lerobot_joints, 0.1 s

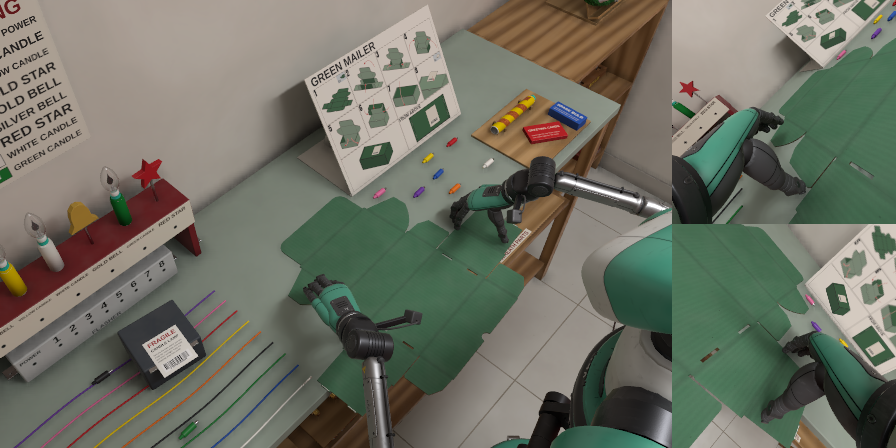R joints -15 55 19 124 49 -69 16, 421 -372 19, -7 -1 -100, 100 4 -7, 96, tips 15 -12 123, 21 96 126, 4 107 125, -13 107 122, -28 104 102. L joints 52 30 -60 98 25 -43 31, 585 -19 34, 31 -21 -93, -77 52 -38, 96, tips 15 7 124, 21 -106 124, 4 -106 125, -13 -107 122, -28 -104 102. Torso joints 220. Base. Camera 221 587 1142, 33 -55 -76, -86 -51 0
{"right_j1.pos": -15.0, "right_j2.pos": 54.8, "right_j3.pos": 19.0, "right_j4.pos": 123.9, "right_j5.pos": 49.4, "right_j6.pos": -68.9, "right_j7.pos": 16.2, "right_grip.pos": 100, "right_thumb_x.pos": 15.0, "right_thumb_y.pos": -12.3, "right_thumb_z.pos": 123.0, "right_index_x.pos": 20.8, "right_index_y.pos": 95.6, "right_index_z.pos": 126.3, "right_middle_x.pos": 4.2, "right_middle_y.pos": 106.8, "right_middle_z.pos": 124.9, "right_ring_x.pos": -12.5, "right_ring_y.pos": 106.7, "right_ring_z.pos": 121.6, "right_little_x.pos": -28.1, "right_little_y.pos": 104.4, "right_little_z.pos": 102.2, "left_j1.pos": 52.1, "left_j2.pos": 29.9, "left_j3.pos": -59.6, "left_j4.pos": 98.4, "left_j5.pos": 25.1, "left_j6.pos": -43.0, "left_j7.pos": 30.9, "left_grip.pos": 100, "left_thumb_x.pos": 15.4, "left_thumb_y.pos": 6.9, "left_thumb_z.pos": 123.6, "left_index_x.pos": 21.1, "left_index_y.pos": -105.7, "left_index_z.pos": 124.2, "left_middle_x.pos": 4.0, "left_middle_y.pos": -106.2, "left_middle_z.pos": 125.3, "left_ring_x.pos": -12.5, "left_ring_y.pos": -106.9, "left_ring_z.pos": 121.6, "left_little_x.pos": -28.1, "left_little_y.pos": -104.4, "left_little_z.pos": 102.2, "t1.pos": 220.0, "forward.pos": 0.0, "left.pos": 0.0, "turn_left.pos": 0.0}

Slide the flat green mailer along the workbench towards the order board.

{"right_j1.pos": -11.8, "right_j2.pos": 58.2, "right_j3.pos": 20.4, "right_j4.pos": 124.5, "right_j5.pos": 56.1, "right_j6.pos": -72.1, "right_j7.pos": 13.3, "right_grip.pos": 100, "right_thumb_x.pos": 14.9, "right_thumb_y.pos": -12.0, "right_thumb_z.pos": 123.1, "right_index_x.pos": 20.8, "right_index_y.pos": 93.6, "right_index_z.pos": 126.8, "right_middle_x.pos": 4.3, "right_middle_y.pos": 106.6, "right_middle_z.pos": 124.9, "right_ring_x.pos": -12.6, "right_ring_y.pos": 106.7, "right_ring_z.pos": 121.6, "right_little_x.pos": -28.2, "right_little_y.pos": 104.3, "right_little_z.pos": 102.2, "left_j1.pos": 54.1, "left_j2.pos": 31.6, "left_j3.pos": -59.7, "left_j4.pos": 102.8, "left_j5.pos": 25.5, "left_j6.pos": -45.8, "left_j7.pos": 33.5, "left_grip.pos": 100, "left_thumb_x.pos": 15.1, "left_thumb_y.pos": 8.9, "left_thumb_z.pos": 123.6, "left_index_x.pos": 21.1, "left_index_y.pos": -105.7, "left_index_z.pos": 124.2, "left_middle_x.pos": 4.0, "left_middle_y.pos": -106.2, "left_middle_z.pos": 125.3, "left_ring_x.pos": -12.5, "left_ring_y.pos": -106.9, "left_ring_z.pos": 121.6, "left_little_x.pos": -28.1, "left_little_y.pos": -104.4, "left_little_z.pos": 102.2, "t1.pos": 220.7, "forward.pos": 0.1, "left.pos": 0.1, "turn_left.pos": 0.0}
